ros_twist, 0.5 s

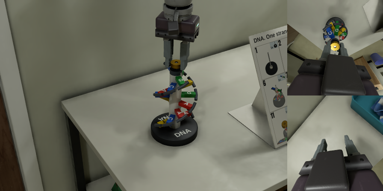R 275 -558 1005, 46 -37 -80, -63 -78 0, 60. L 298 407 1020, 0 0 -100, -79 -61 0, 28. Base. Camera -444 941 1522, 72 -43 -55, -52 -86 -1

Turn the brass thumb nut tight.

right_twist: {linear: {x: 0.000, y: 0.000, z: 0.000}, angular: {x: 0.00, y: 0.00, z: 0.00}}
right_gripper: {position: 0.060}
left_twist: {linear: {x: -0.001, y: -0.001, z: 0.000}, angular: {x: 0.00, y: 0.00, z: -0.81}}
left_gripper: {position: 0.000}
cmd_vel: {linear: {x: 0.000, y: 0.000}, angular: {z: 0.000}}
